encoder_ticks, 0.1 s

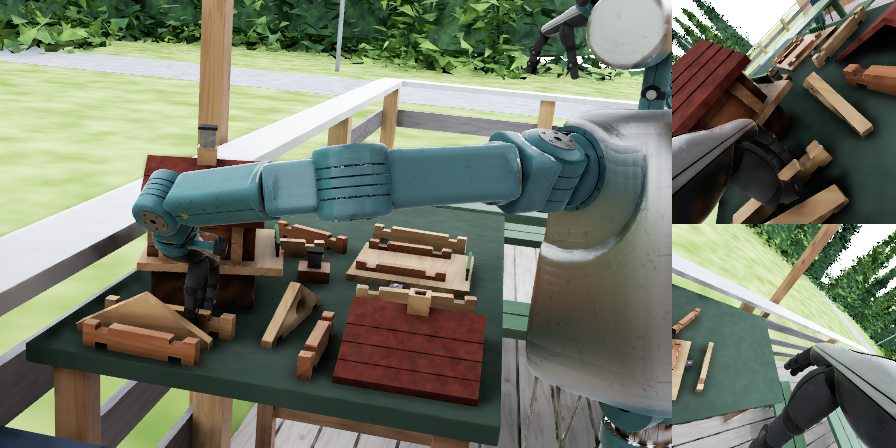R joints 119 42 -53 97 79 -115 48, 491 -241 412, 0 0 -100, 100 0 0, 96, tips 15 -12 123, 21 106 124, 4 106 125. L joints 120 89 -127 65 137 -67 -85, 409 595 36, 0 0 -100, -68 73 0, 28, tips 15 -26 125, 21 -68 125, 4 -68 125. Torso joints 250. Base. Camera -606 1085 497, 78 -57 -27, -57 -82 8
3401,2530,1443,3157,2945,737,2597,96,15,-12,123,21,106,124,4,106,125,3412,3058,600,2788,3603,1290,1076,28,15,-26,125,21,-68,125,4,-68,125,250,0,0,2048

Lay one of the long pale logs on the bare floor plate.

3401,2530,1443,3157,2945,737,2597,96,15,-12,123,21,106,124,4,106,125,3412,3059,600,2788,3603,1290,1076,17,15,-30,125,21,-63,125,4,-63,125,250,0,0,2048
